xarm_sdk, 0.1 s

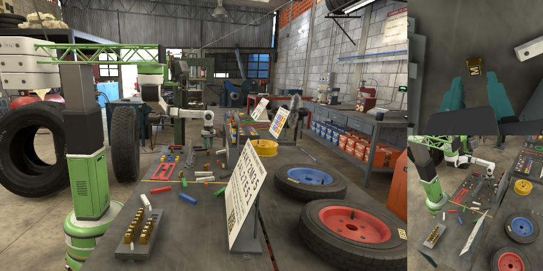R 654 298 71, 0 0 -100, 89 45 0, 32. Base. Camera 703 -1382 588, -5 97 -25, 100 5 1
arm.set_servo_cartesian([654.5, 298.3, 71.4, 179.9, 0.2, 116.5])
arm.set_gripper_position(293)
base.move(0.0, 0.0, 0.0)

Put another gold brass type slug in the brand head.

arm.set_servo_cartesian([655.4, 300.2, 68.1, 179.6, -0.1, 117.1])
base.move(0.0, 0.1, 0.0)
